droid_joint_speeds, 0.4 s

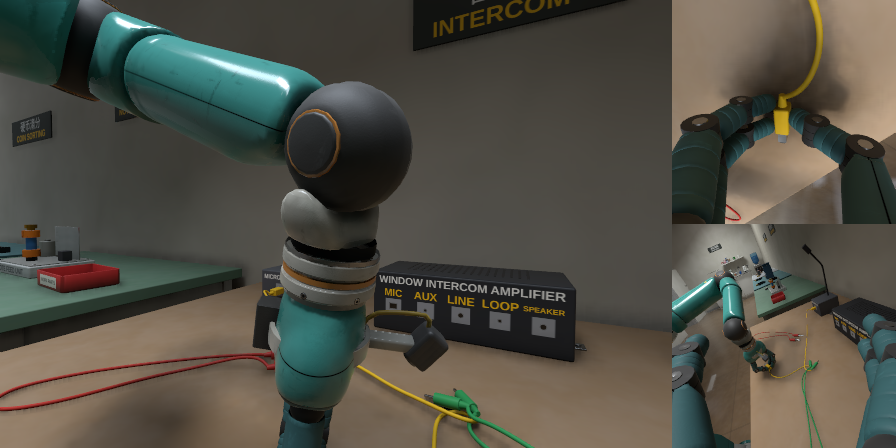R joints 50 50 21 103 -59 80 -109, 481 -215 343, 19 98 -7, 94 -20 -29, 126, tips 0 -75 146, 12 74 147, -12 74 147. L joints 112 61 -100 132 79 -80 123, 373 182 18, 9 22 -97, -88 -44 -19, 10, tips 0 12 144, 12 -15 146, -12 -15 146. Torso joints 425. Base. Head 29 2. Camera 181 44 209, 87 48 -3, 48 -88 0

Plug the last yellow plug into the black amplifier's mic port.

[0.00, 0.00, 0.00, 0.00, 0.00, 0.00, 0.00, 0.00, 0.000, 0.000, 0.000, 0.000, 0.000, 0.000, 0.000, 0.000, 0.000, 0.00, 0.00, 0.00, 0.00, 0.00, 0.00, 0.00, 1.00, 0.000, -0.081, -0.060, 0.000, 0.067, -0.040, 0.000, 0.067, -0.040, 0.000, 0.000, 0.000, 0.000, 0.00, 0.00]
